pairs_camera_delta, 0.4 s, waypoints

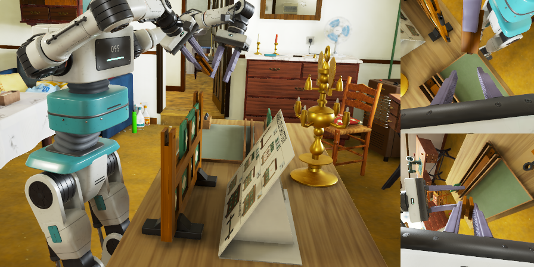R 3 -249 1470, 50 51 70, -64 76 -10, 25. L 69 -209 1551, -35 94 4, -80 -32 51, 52. Base. Camera 546, 3 -96 -29

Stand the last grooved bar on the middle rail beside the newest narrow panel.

R: position x=-5 y=-41 z=-62 rotation rx=-5.8 ry=+6.5 rz=+14.5 grip=-24 | L: position x=+71 y=+28 z=+74 rotation rx=+14.1 ry=-4.0 rz=-9.7 grip=-16 | base forward=+0 left=+0 turn_left=+0.0
